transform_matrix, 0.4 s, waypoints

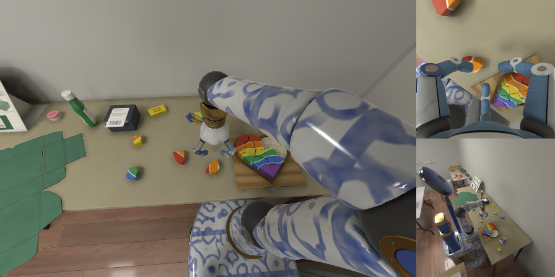R 296 108 75, 0 -2 -100, 42 -91 2, 48, tips 0 -32 133, 28 16 132, -27 16 133. Base. Camera 13 147 535, 59 -4 -81, -6 -100 0
matrix: 0.908 0.418 -0.003 0.296 0.418 -0.908 -0.021 0.108 -0.011 0.018 -1.000 0.075; gripper: 0.048; thumb: 0.000 -0.032 0.133; index: 0.028 0.016 0.132; middle: -0.027 0.016 0.133
base: 0.000 0.000 0.000

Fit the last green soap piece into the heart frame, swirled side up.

matrix: 0.688 0.726 -0.011 0.278 0.726 -0.688 -0.009 0.263 -0.014 -0.002 -1.000 0.074; middle: -0.028 0.016 0.133
